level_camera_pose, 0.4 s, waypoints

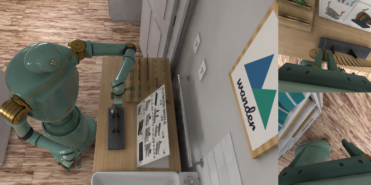R -349 1591 431, 0 100 0, -52 0 -86, 110. L -58 1274 715, 0 100 0, 5 0 -100, 16. Base. Camera 2200, 4 85 53, 100 -5 0
R413898358500600500448500414110 L485818429500600500505500400016 B500500500

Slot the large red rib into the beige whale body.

L494810445500600500504500400054
